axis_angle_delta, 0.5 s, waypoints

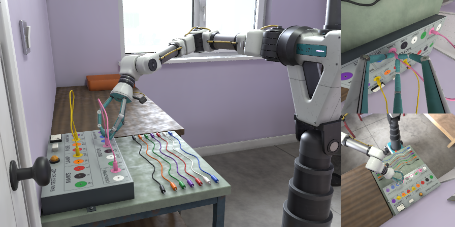R 660 -301 94, 45 44 -78, 55 56 63, 10, tips 0 -20 199, 7 2 196, -7 2 196. Base. Camera 767 720 474, -31 -91 -29, -95 32 -1

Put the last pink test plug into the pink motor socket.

position: -0.7 -0.4 -2.2; rotation: -0.28 0.95 -0.11 0.2; gripper: 1.2; index: -1.5 -0.3 -0.7; middle: 1.5 -0.5 -0.7
base: 0.0 0.0 0.0
